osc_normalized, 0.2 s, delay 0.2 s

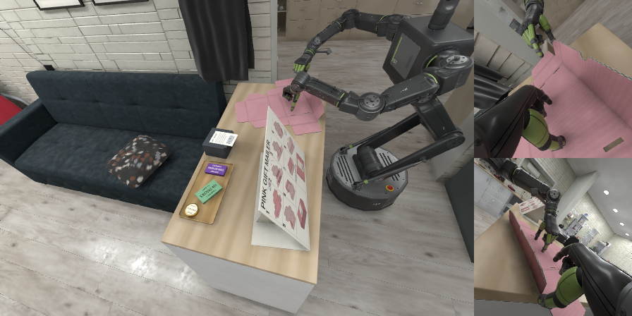R 517 -174 48, 29 42 -86, 49 71 51, 50, tips 15 2 124, 15 91 125, 6 44 74, -10 40 66, -22 39 60. L 593 13 16, 15 1 -99, -4 100 0, 47, tips 11 -5 124, 12 -90 125, 6 -44 73, -9 -41 65, -21 -40 59. Base. Camera 768 1011 761, 12 -65 -75, -99 -2 -13

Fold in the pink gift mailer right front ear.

[0.125, 0.081, 0.047, 0.004, -0.003, -0.037, -0.02, 0.000, 0.000, 0.000, 0.000, 0.000, 0.000, 0.000, 0.000, 0.000, 0.000, 0.000, 0.000, 0.000, 0.000, 0.000, 0.001, 0.002, -0.001, 0.000, 0.000, 0.000, 0.01, 0.000, 0.000, 0.000, 0.000, 0.000, 0.000, 0.000, 0.000, 0.000, 0.000, 0.000, 0.000, 0.000, 0.000, 0.000, 0.000, 0.000, 0.000]
